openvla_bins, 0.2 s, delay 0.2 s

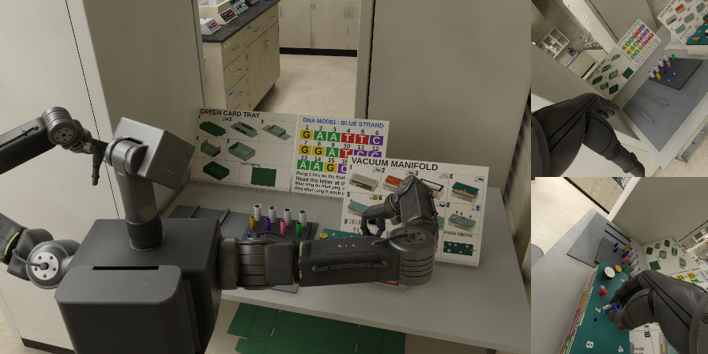R 300 166 1332, 4 86 51, -78 -29 55, 7, tips 13 28 104, 20 49 105, 5 47 106, -8 34 52, -16 31 49. L -419 -11 1260, 4 86 50, -46 46 -76, 81, tips 13 10 103, 18 -89 104, 3 -90 105, -11 -90 102, -24 -88 86. Base. Camera 1780, -4 -86 -50

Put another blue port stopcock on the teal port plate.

128 128 128 128 128 128 0 128 128 128 128 128 128 128 128 128 128 128 128 128 128 128 128 128 128 128 128 128 255 128 128 128 128 128 128 128 128 128 128 128 128 128 128 128 128 128 128
